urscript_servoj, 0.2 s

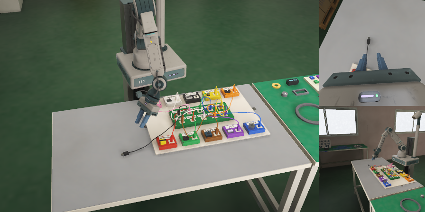R joints 21 36 12 120 -80 36 -45, 516 -199 138, 15 -53 -84, -97 -26 0, 29. Torso joints 587. Base. Camera 1728 -586 1241, -73 29 -62, 38 93 0
servoj([0.3583, 0.6235, 0.2023, 2.0916, -1.3920, 0.6366, -0.7913])
rq_move(187)
set_torso([0.587])
set_base([0.000, 0.000, 0.0000])

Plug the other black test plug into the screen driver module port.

servoj([0.2658, 0.7154, 0.1029, 2.0951, -1.7041, 0.6959, -0.5022])
